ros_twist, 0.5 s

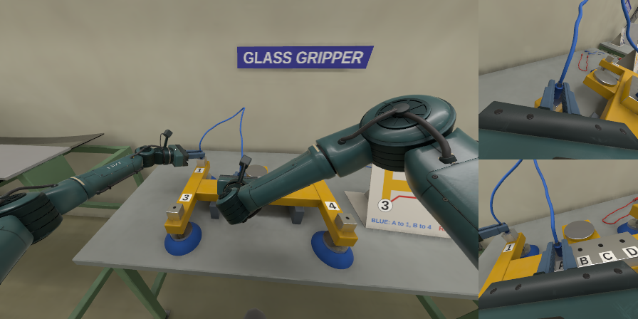R 557 40 171, 95 1 -32, 0 -100 -1, 15. L 702 221 166, 62 -74 -25, -77 -64 0, 15. Base. Camera 119 7 505, 85 7 -52, 8 -100 0

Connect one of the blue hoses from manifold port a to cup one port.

right_twist: {linear: {x: -0.001, y: 0.000, z: 0.004}, angular: {x: 0.00, y: 0.00, z: 0.00}}
right_gripper: {position: 0.001}
left_twist: {linear: {x: -0.001, y: -0.001, z: 0.006}, angular: {x: 0.00, y: 0.00, z: 0.00}}
left_gripper: {position: 0.000}
cmd_vel: {linear: {x: 0.000, y: 0.000}, angular: {z: 0.000}}
